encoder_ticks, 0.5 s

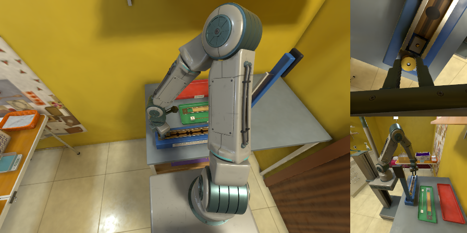R joints 12 35 44 134 -54 30 -43, 380 160 89, 1 0 -100, -87 -49 0, 25. Torso joints 579. Base. Head -8 54. Camera -5 140 761, 58 -8 -81, -14 -99 0
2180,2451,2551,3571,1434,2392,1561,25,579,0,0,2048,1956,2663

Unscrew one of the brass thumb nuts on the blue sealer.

2083,2409,2435,3569,1553,2340,1932,36,579,0,0,2048,1956,2663
